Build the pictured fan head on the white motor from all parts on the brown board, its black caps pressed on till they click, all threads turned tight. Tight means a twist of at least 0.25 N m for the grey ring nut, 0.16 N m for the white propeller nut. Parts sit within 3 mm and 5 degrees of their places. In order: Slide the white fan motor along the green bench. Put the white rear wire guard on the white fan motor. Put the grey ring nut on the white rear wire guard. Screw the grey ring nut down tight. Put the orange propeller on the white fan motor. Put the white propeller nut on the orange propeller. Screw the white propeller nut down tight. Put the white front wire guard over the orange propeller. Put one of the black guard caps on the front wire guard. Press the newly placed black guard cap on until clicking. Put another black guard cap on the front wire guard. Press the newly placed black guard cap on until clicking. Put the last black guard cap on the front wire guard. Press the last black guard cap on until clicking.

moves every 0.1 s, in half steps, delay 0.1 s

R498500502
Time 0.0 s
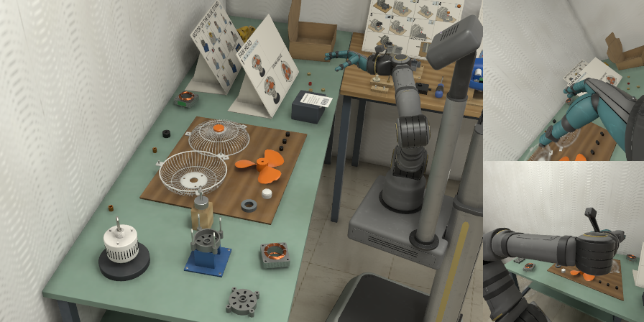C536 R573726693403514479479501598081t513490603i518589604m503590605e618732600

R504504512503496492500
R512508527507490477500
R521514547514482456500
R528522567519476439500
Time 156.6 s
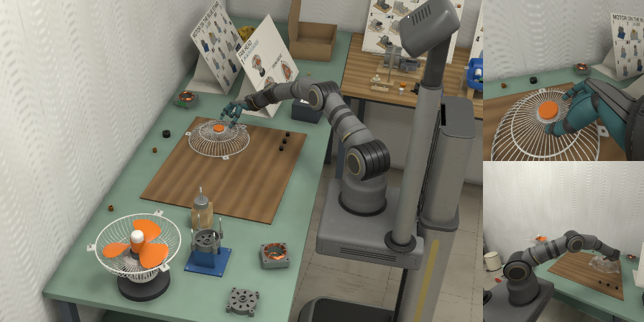C536 R481805728442574465448500586037t512505605i513573606m505536562e562741662

R464528489
R478520491t500502500i500496500
Rt500503500i500496500
R498502498i500496500
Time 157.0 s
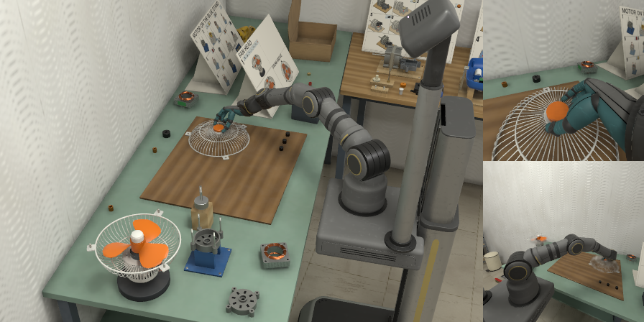C536 R477809727442574465449500586032t513507605i513568606m505536562e560745662

Ri500495500
Rt500503500i500495500
Ri500494500
Rt500504500i500500499
Rt500504500i500501500
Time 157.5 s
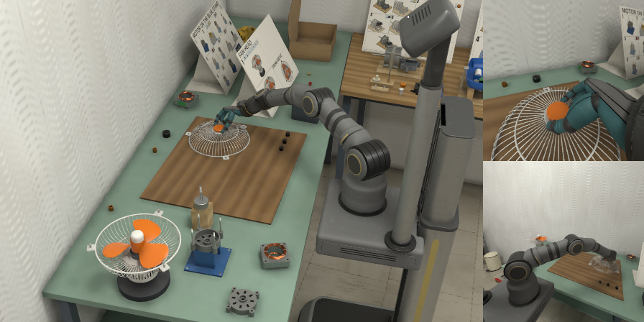C536 R477809726442574465449500586026t513511605i513563605m505536562e560745662

Rt500505499i500492499
Rt501514498i502482497m501500498
Rt501523495i503474493m501500497
Rt502525494i503476492
Rt502527494i503475492m500500497
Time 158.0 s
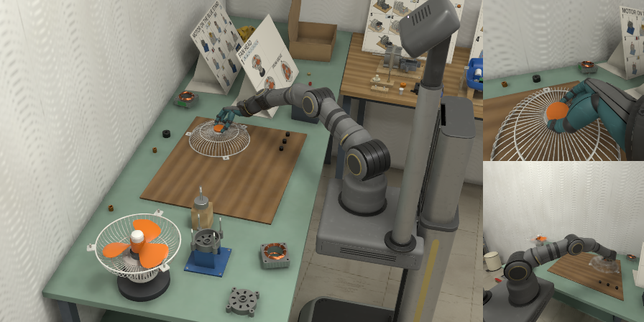C536 R477809726442574465449500586023t512512605i513560605m506536559e560745662

hold
Rm500500497
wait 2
R500476500m500500498
R500452500
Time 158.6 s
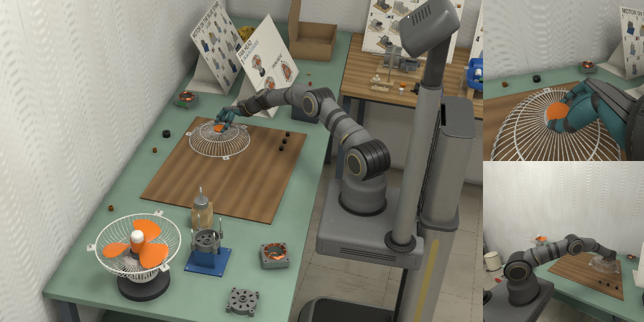C536 R477808727442574465449500586023t512512605i512560605m506536555e560745662

R500420500
R500406498m500501498
R499396492
R495396481500498500500
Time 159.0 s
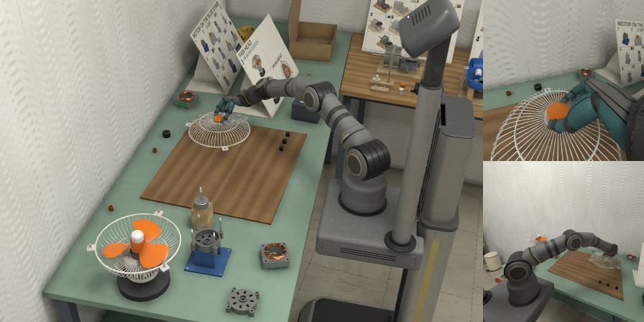C536 R477794726442574465449500586024t512512605i512560605m506537553e560737659

R487408455500496500500
R480420430498492500500
R472436407498490500500
R470448393500490500500
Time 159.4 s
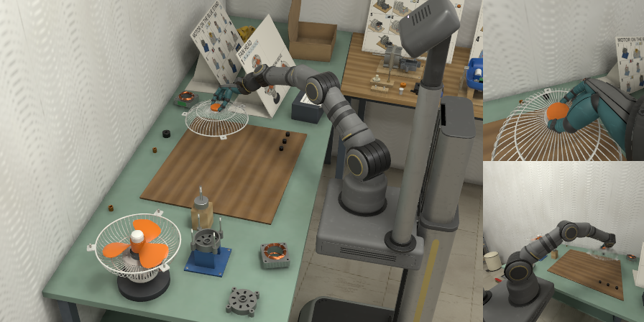C536 R474779716443573463446500584024t512512605i512560605m506537553e561725652

R470456389500490500500
R470458389500490500500
R470460389500488500500
R470460389500488498500
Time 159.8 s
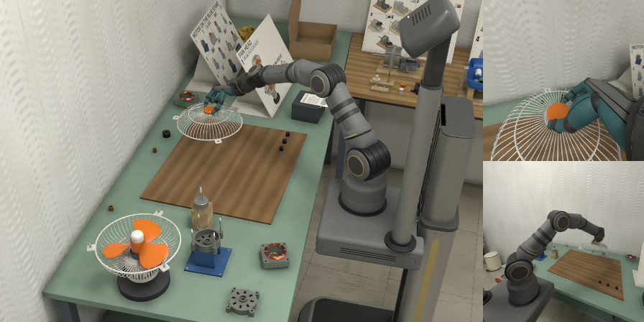C536 R469772697445573460441500581024t512512605i512560605m506537553e563714642

R470458389500488498500
R470458391500490500500
R470458391500490500500
R470460389498488500500
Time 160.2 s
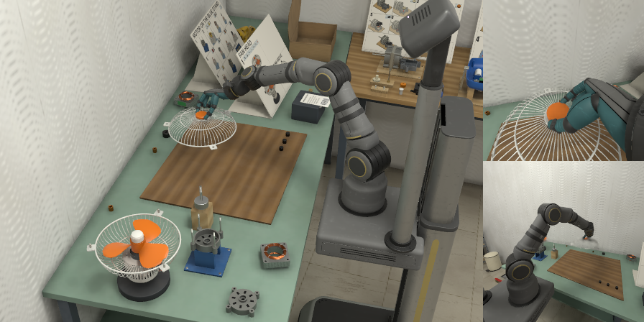C536 R463765677448574457436499577024t512512605i512560605m506537553e565707633

R470458389498488500500
R470460393500488500500
R474464405500490500500
R476470421
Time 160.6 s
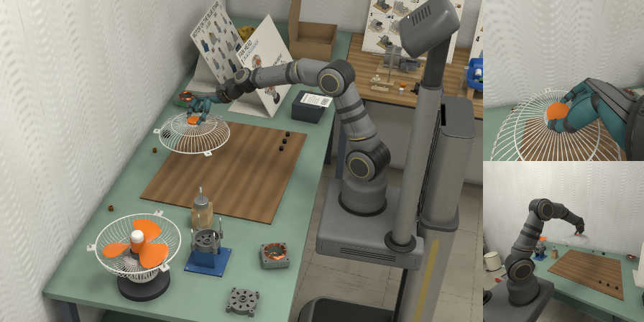C536 R458758658451574453431500572024t512512605i512560605m506537553e566704625

R487480451
R493490477500498500500
R499496496500498500500
hold
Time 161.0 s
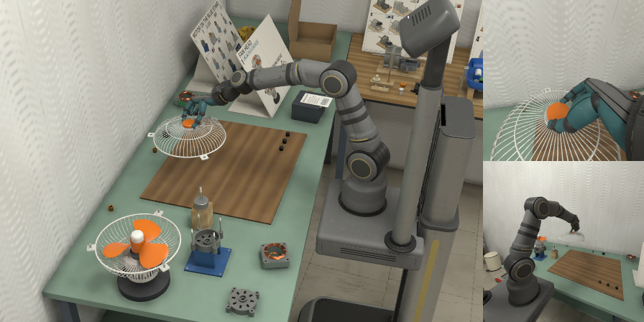C536 R456756652451574453430500571024t512512605i512560605m506537553e567703623

hold
hold
hold
hold
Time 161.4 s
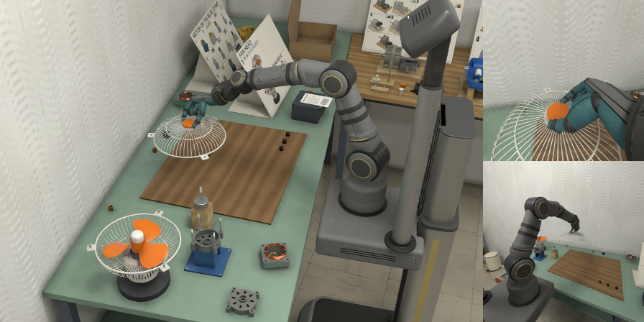C536 R457756652452573452430500571024t512512605i512560605m506537553e567703623

R500500502
hold
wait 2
B500501500
B500509500
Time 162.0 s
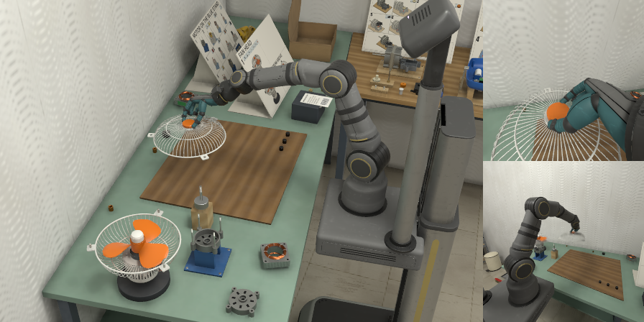C536 R457756652452573452430500571024t512512605i512560605m506537553e567703623

B500524500
B500540500
B500551500
B501555500
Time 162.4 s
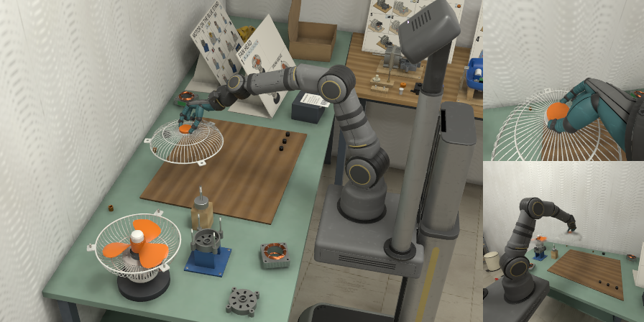C536 R453756638452573452430500571024t512512605i512560605m506537553e563703609

B501552499
B500542499
B500527500
hold
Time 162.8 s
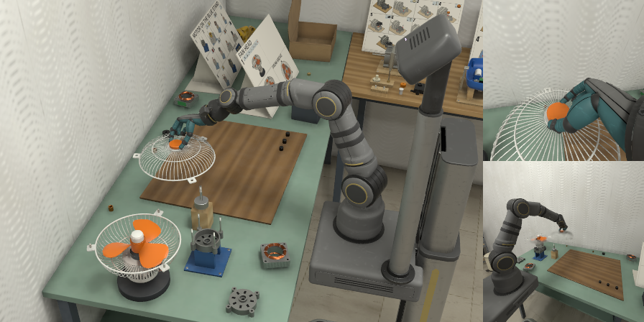C536 R449756621452574453430500571024t512512605i512560605m506537553e559703592

hold
hold
hold
hold
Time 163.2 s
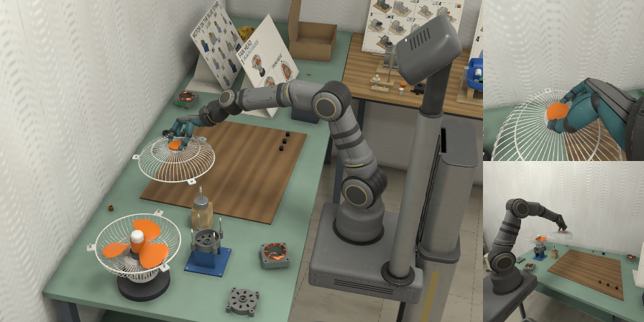C536 R449756621452573452430500571024t512512605i512560605m506537553e559703592

hold
hold
R492498473500494500500
R484498444500490500500
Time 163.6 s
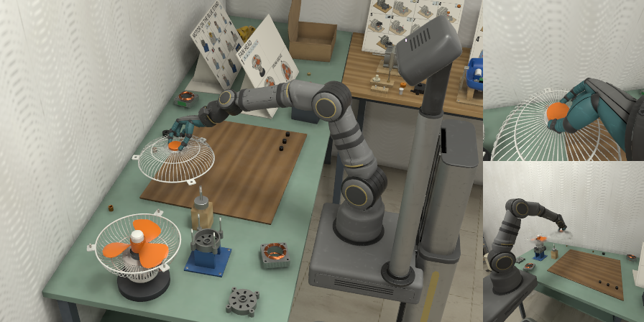C536 R448756621452573452429500571024t512512605i512560605m506537553e559703592

R474500409500484500500
R470500393500480500500
R466498382500478500500
R464498378500478500500
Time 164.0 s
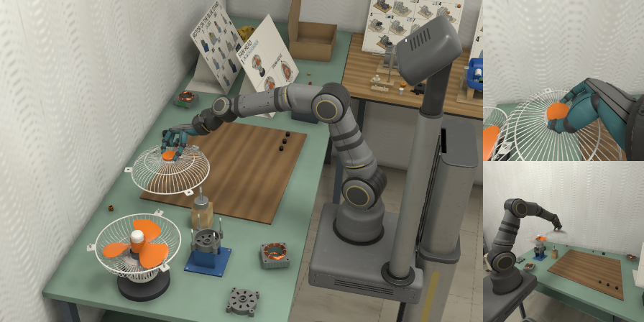C536 R444756603458574447422500562024t512512605i512560605m506537553e557703589

R464498378500478500500
R464500378500478500500
R466498378500476500500
R466498378498476500500
